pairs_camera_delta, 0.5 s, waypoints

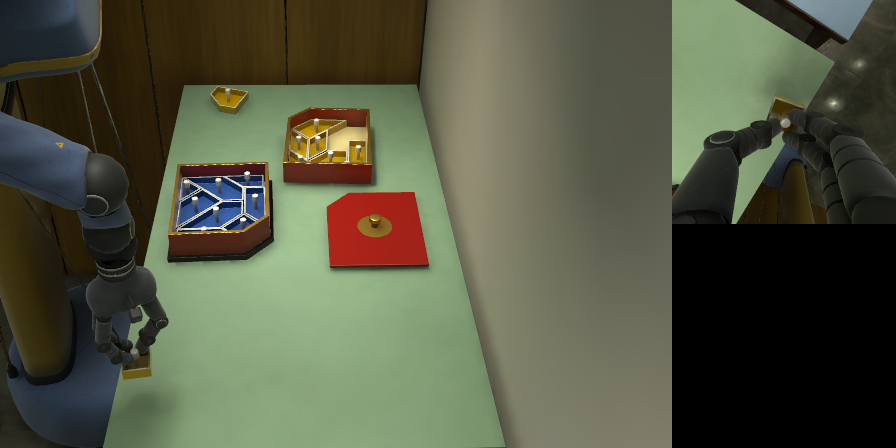R -351 212 1370, -2 78 63, -90 27 -36, 3, tips 0 -14 177, 15 15 179, -15 9 177. Base. Camera 1955, 2 -78 -62

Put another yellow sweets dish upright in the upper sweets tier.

position x=+73 y=-105 z=+123 rotation rx=+0.0 ry=-12.6 rz=-9.7 grip=-3 thumb thumb_x=+0 thumb_y=+4 thumb_z=-1 index index_x=+0 index_y=-6 index_z=-2 middle middle_x=+0 middle_y=+0 middle_z=+0 | base forward=+0 left=+0 turn_left=+0.0
